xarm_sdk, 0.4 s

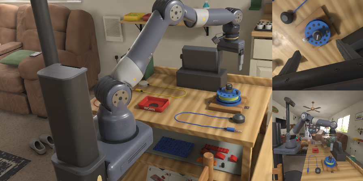R 589 -267 206, 0 0 -100, 26 97 0, 90. Base. Camera -747 -672 751, 74 52 -43, 54 -84 -9
arm.set_servo_cartesian([589.1, -267.3, 206.2, -180.0, 0.1, 165.0])
arm.set_gripper_position(696)
base.move(0.0, 0.0, 0.0)

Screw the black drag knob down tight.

arm.set_servo_cartesian([589.4, -267.3, 212.8, -180.0, 0.0, 165.0])
base.move(0.0, 0.1, 0.0)
